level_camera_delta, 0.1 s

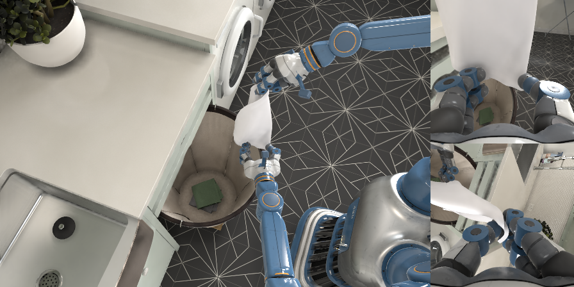R 98 750 519, -81 57 -16, -56 -82 -11, 0, tips 0 -7 116, 16 9 120, -19 7 119. L 99 1009 450, -6 34 94, 100 0 7, 45, tips 0 35 116, 15 -33 118, -15 -33 117. Camera 1898, -3 90 43, 100 4 0

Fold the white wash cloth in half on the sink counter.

R500500500t500515488i498485491m505487492 L497493476502503500501t500500500i500500500m500500500
